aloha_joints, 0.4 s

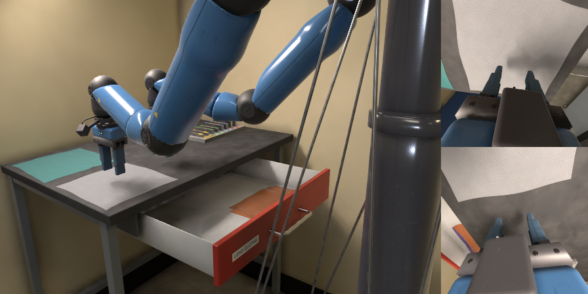R joints -14 35 72 0 -107 -76, 619 -86 852, 0 -1 -100, 100 -2 0, 52. L joints -12 35 73 0 -107 -78, 621 100 851, 0 0 -100, -100 1 0, 52. Torso joints 626. Base. Camera -257 677 1210, 61 -74 -29, -77 -63 -3
[-0.212, 0.612, 1.266, 0.002, -1.875, -1.367, 0.55, -0.236, 0.615, 1.261, -0.008, -1.875, -1.321, 0.55, 0.626, 0.000, 0.000, 0.000]

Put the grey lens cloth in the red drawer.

[-0.217, 0.612, 1.267, 0.000, -1.877, -1.363, 0.55, -0.232, 0.612, 1.267, -0.005, -1.877, -1.325, 0.55, 0.626, 0.003, 0.072, -0.001]
